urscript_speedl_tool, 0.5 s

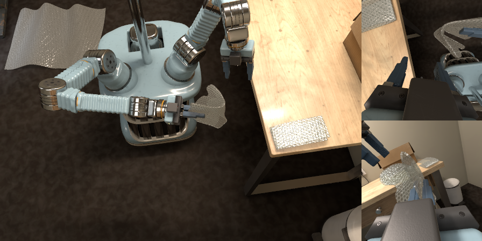R 33 1038 484, 98 -8 -16, -14 23 -96, 9. L 153 933 572, 14 96 -26, -95 20 22, 63. Camera 1930, -3 91 40, 100 4 0

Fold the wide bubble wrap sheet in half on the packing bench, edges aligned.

speedl(in_tool([-0.008, 0.032, -0.032, -0.09, 0.11, -0.83]), a=5) # right
rq_move(240) # right
speedl(in_tool([0.063, 0.089, -0.029, -0.04, 0.01, -0.74]), a=5) # left
rq_move(105) # left
